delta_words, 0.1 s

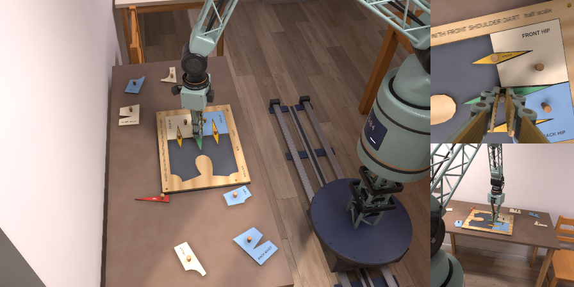R -64 1078 1049, 0 100 0, 19 0 98, 12. Camera 1123, 0 74 68, 100 0 0

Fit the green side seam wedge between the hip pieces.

R down 3 away 2 tipaway 0 close 5
